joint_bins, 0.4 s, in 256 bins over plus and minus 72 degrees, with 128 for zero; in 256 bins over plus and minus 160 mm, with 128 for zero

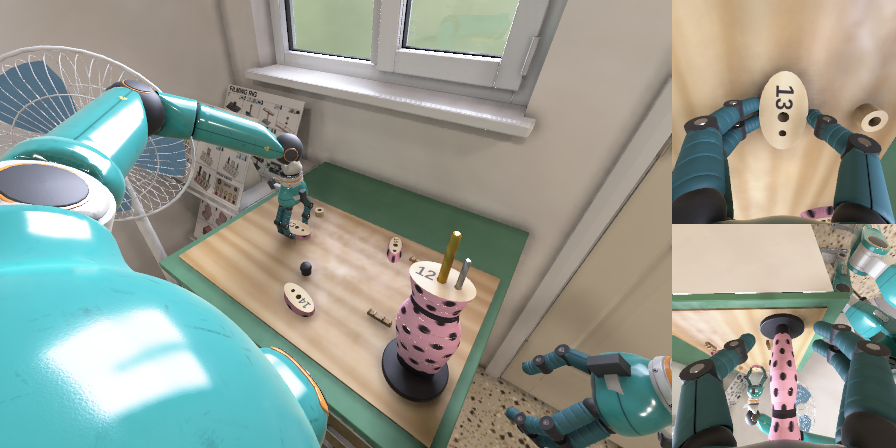R joints 72 81 -56 113 -67 62 30, 428 -180 122, -10 55 -83, -98 -19 0, 64, tips 0 -41 145, 12 40 147, -12 40 147. L joints 86 84 -86 89 -85 63 32, 505 428 26, 0 0 -100, 99 14 0, 49, tips 0 33 145, 12 -33 147, -12 -33 146. Torso joints 412. Base. Camera 118 -119 564, 55 55 -63, 71 -71 -1

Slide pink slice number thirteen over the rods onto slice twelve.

128 128 128 128 128 128 128 131 128 128 128 128 128 128 128 128 128 130 130 129 132 128 131 130 69 128 128 128 128 128 128 128 128 128 128 128 128 128
